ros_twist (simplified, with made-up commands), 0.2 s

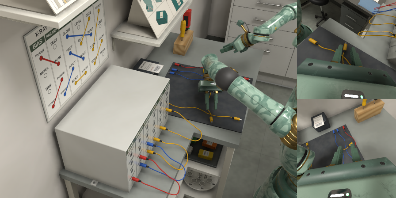R 571 -189 1030, 77 -1 -64, -1 -100 0, 26. L 487 104 900, -41 65 -64, 84 54 1, 26. Base. Camera 118 1194 1891, 42 -64 -65, -84 -55 0

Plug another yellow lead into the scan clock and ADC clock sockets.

right_twist: {linear: {x: 0.000, y: 0.000, z: 0.000}, angular: {x: 0.00, y: 0.00, z: 0.00}}
right_gripper: {position: 0.026}
left_twist: {linear: {x: -0.037, y: 0.050, z: -0.069}, angular: {x: -0.02, y: -0.01, z: -0.02}}
left_gripper: {position: 0.026}
cmd_vel: {linear: {x: 0.000, y: 0.000}, angular: {z: 0.00}}
